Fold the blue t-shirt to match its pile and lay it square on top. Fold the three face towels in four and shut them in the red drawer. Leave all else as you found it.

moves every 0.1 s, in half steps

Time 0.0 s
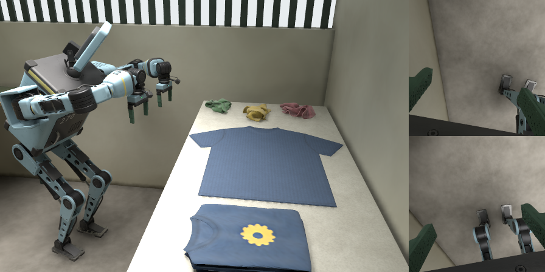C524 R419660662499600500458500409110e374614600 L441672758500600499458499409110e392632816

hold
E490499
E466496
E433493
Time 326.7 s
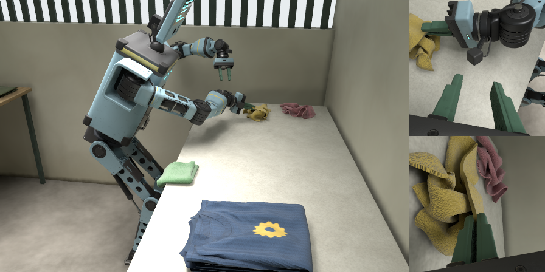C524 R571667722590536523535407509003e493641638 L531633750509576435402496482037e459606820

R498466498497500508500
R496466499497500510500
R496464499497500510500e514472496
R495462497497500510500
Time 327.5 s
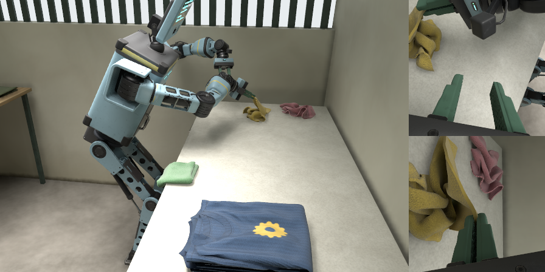C524 R569651721584550522548413512003e498631636 L531633750509576435402496482037e459606820

R489448493498500514500e514454498
R491444491502502514500e517444492
R488440489506502513500e515454490
R486438486508502513500e511468488
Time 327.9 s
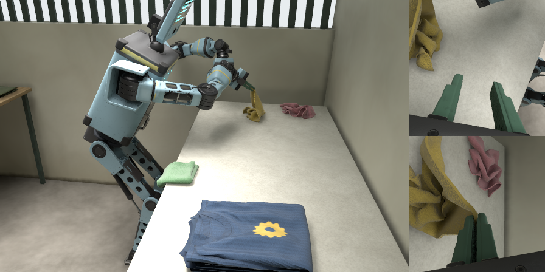C524 R567637719578559522558419512003e501621635 L531633750509576435402496482037e459606820

R482434484508502513500
R479430481510502513500
R477428479510504513500
R474426473510504513500
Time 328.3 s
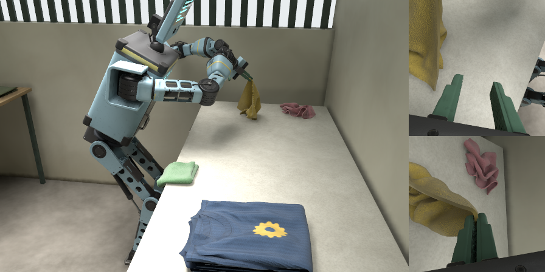C524 R562622715572565525566425505003e503615632 L531633750509576435402496482037e459606820

R472428472512502515500
R469428468512502515500
R467428466512504515500e505466479
R467430464512504515500e506454471
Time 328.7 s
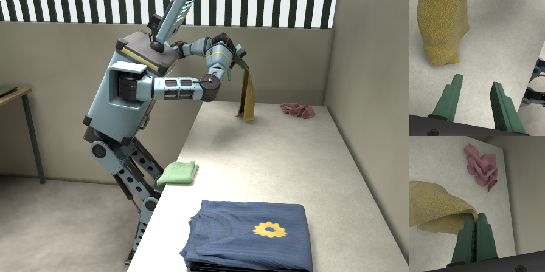C524 R556606708566569529573432498003e504608628 L531633750509576435402496482037e459605820

R467434462510502515500e505450465
R466438460510502515500e505446459
R466442460510502515500e501458464
R466448460510502515500e500470470
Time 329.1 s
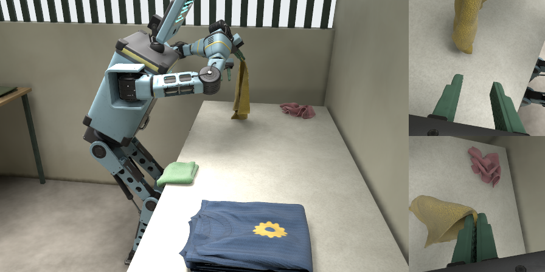C524 R549594700560573533579439492003e505598620 L531633750509576435402496482037e459606820

R468452460508502513500e498466468
R470460458504500514500e496454456
R470456456504498514500e491444447 Le500498500
R471466453504500514500e489454447
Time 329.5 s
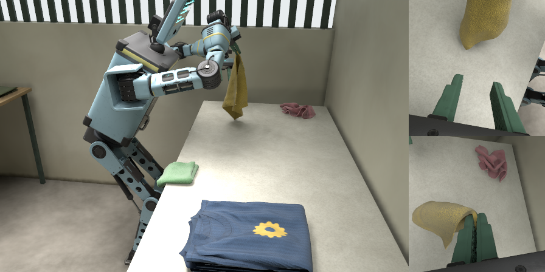C524 R542583690551578537585449489003e504589610 L531633750509576435402496482037e459606820

R469462454504500512500e485454450
R471474453502498512500e485466450
R474474455504498512500e483468452
R474468457503500510500e482468454
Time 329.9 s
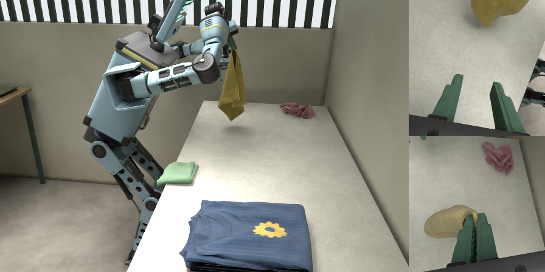C524 R535576680545580539589456488003e500580599 L532632750509576435402497482037e459605820

R476480457501500510500e482476456
R477478461503498508500e485482464
R479482463503498508500e483482464
R479484465501500508500e481480464
